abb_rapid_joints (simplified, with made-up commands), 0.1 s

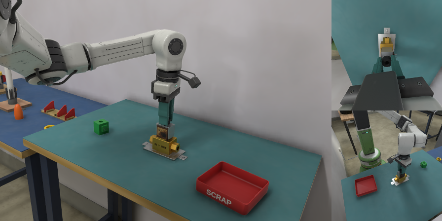R joints -49 63 74 81 -60 -100 -131, 859 55 112, 0 0 -100, 97 25 0, 26. Torso joints 516. Camera 183 -419 460, 76 54 -36, 59 -81 5
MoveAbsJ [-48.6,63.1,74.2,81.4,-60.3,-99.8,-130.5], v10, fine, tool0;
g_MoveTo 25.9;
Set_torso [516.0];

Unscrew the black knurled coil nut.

MoveAbsJ [-48.0,61.1,71.0,81.7,-57.6,-102.2,-148.5], v150, fine, tool0;
g_MoveTo 17.8;
